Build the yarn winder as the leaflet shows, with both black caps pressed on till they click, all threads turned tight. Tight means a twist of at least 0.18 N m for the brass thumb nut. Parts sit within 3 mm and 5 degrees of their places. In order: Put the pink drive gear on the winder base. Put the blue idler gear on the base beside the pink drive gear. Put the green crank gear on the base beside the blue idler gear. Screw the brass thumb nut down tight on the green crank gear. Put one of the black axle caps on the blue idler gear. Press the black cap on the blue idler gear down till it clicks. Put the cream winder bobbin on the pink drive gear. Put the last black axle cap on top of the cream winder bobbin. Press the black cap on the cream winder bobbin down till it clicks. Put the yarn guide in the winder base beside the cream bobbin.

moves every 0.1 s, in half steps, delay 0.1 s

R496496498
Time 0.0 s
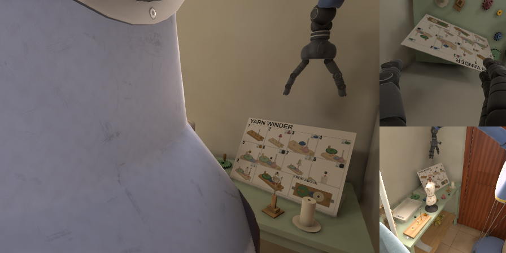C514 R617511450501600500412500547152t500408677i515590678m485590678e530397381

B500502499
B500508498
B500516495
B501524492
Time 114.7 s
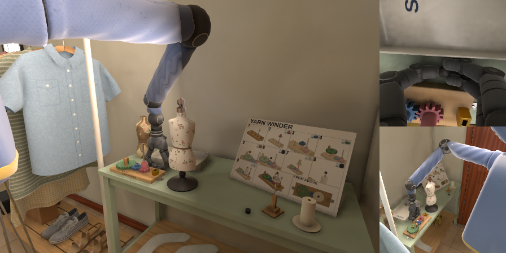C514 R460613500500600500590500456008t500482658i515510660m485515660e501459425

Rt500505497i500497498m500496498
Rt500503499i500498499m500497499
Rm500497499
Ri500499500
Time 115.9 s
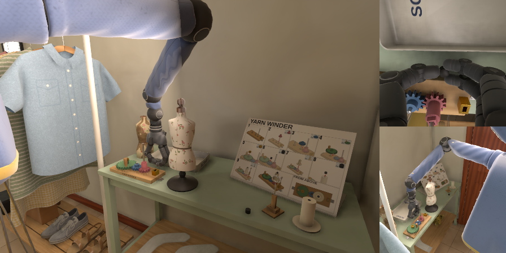C514 R457603500501600500584499445005t500484658i515509659m485514660e501453423

R463438531497562500500t500504499i500497499m500495498
R462448540497566500500
R461454542496564498500
R461458538496564498500t500504498m500494497e473504527
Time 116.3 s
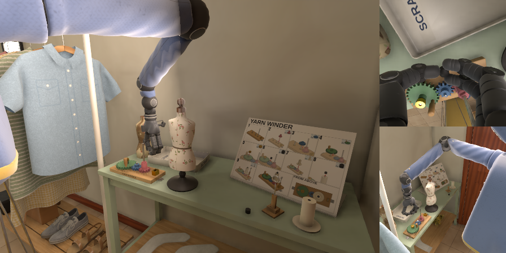C514 R450592507501600498550498414004t500484658i515508659m485514660e498453427

R457462526499566498500e476506522
R451470508499566498500
R447480491499566498500
R450494474502566499500
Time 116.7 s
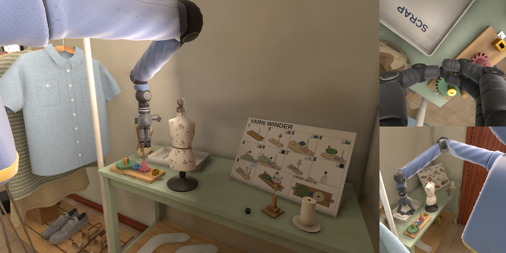C514 R442586510501600497510497401004t500484658i515508659m485514660e495454430

R455504458502566499500
R468512444502564499500e525528480
R481518440502564499500e524502478
R496522439500558500500e527500473
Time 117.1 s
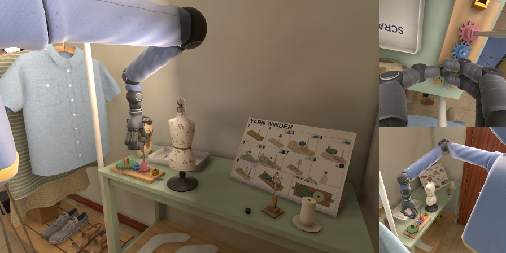C514 R434588499501600499458499409004t500484658i515508659m485514660e499459426

R502522444500550500500e532518470
R504526458500538500500e527530476
R504528475500524500500
R501524487500512500500
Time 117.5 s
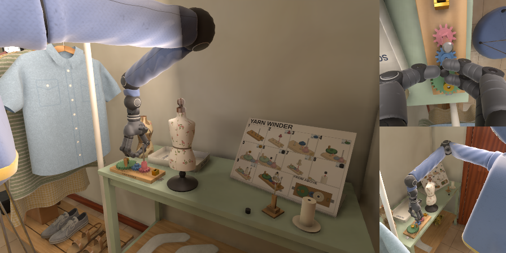C514 R435593490500600499434500425004t500484658i515508659m485514660e504463422

R497514495t500503499i500499500m500495497
hold
R497496500
hold
